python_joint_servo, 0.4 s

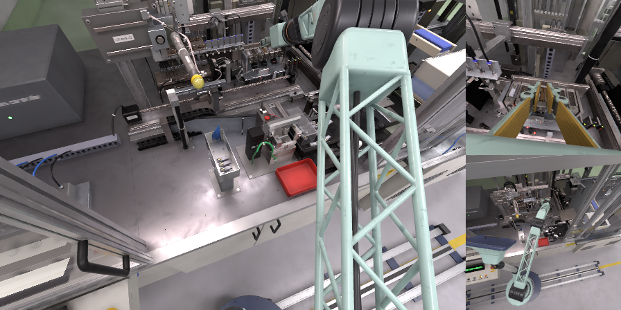R joints -62 66 52 66 25 99, 524 1202 214, -1 82 -58, 100 0 -1, 17. Torso joints 163. Base. Camera 5 277 760, 19 52 -83, 94 -35 0
arm.servo_j([-1.079, 1.159, 0.901, 1.157, 0.442, 1.726])
arm.gripper.move(0.017)
torso.move(0.163)
base.move(0.000, 0.000, 0.000)

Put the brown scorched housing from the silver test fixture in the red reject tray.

arm.servo_j([-1.079, 1.177, 0.874, 1.148, 0.443, 1.738])
